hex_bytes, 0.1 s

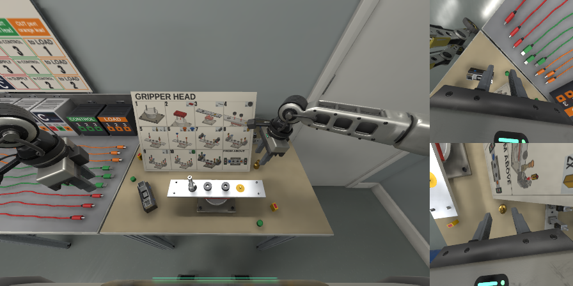R 169 431 313, -17 98 -1, -7 0 100, 43. L -350 371 183, 0 100 1, -54 0 84, 34. Base. Head 0 49. Camera 1360, 0 75 66, 100 0 0

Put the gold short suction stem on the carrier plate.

7E88078AA8008008009B3800800800800800800B0A800800800800800
